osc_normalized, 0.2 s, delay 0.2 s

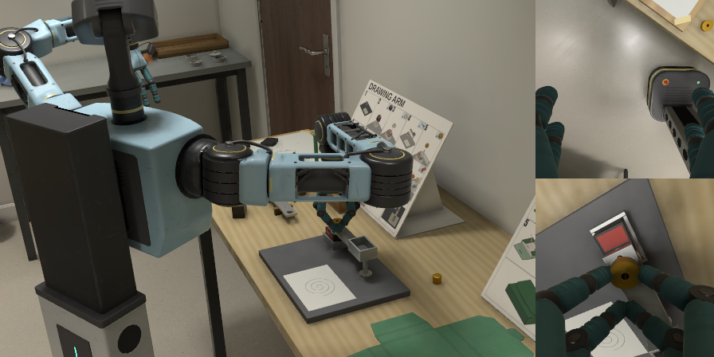R 409 -221 84, -7 -4 -100, 54 -84 0, 19, tips 19 -17 130, 19 18 130, -19 6 131, -19 -4 131. L 406 427 290, 0 0 -100, 0 -100 0, 112, tips 19 66 131, 19 -66 131, -19 -66 131, -19 66 131. Base. Camera -742 -1055 830, 68 61 -40, 64 -76 -8

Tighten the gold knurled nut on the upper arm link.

[-0.006, 0.012, -0.003, 0.000, -0.005, -0.156, 0.91, 0.000, 0.000, 0.000, 0.000, 0.000, 0.000, 0.000, 0.000, 0.000, 0.000, 0.000, 0.000, 0.000, 0.000, 0.000, 0.000, 0.000, 0.000, -1.00, 0.000, 0.000, 0.000, 0.000, 0.000, 0.000, 0.000, 0.000, 0.000, 0.000, 0.000, 0.000, 0.000, 0.000, 0.000]
